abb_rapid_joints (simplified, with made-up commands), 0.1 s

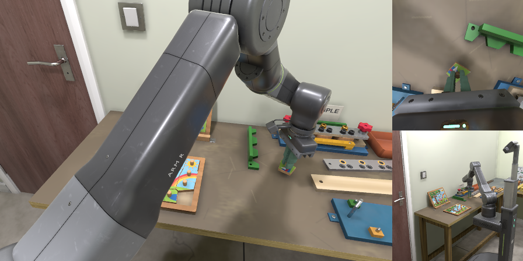R joints 33 60 60 0 60 -143, 557 -401 844, 0 0 -100, 94 34 0, 10. Torso joints 449. Base. Camera 27 -186 1331, 79 12 -60, 16 -99 2
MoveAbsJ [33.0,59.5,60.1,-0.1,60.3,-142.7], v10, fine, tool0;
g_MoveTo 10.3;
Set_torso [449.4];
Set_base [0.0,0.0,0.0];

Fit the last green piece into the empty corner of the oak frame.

MoveAbsJ [32.4,56.2,61.8,-0.1,62.0,-138.2], v200, fine, tool0;
g_MoveTo 0.3;
Set_base [-0.1,-0.2,0.0];
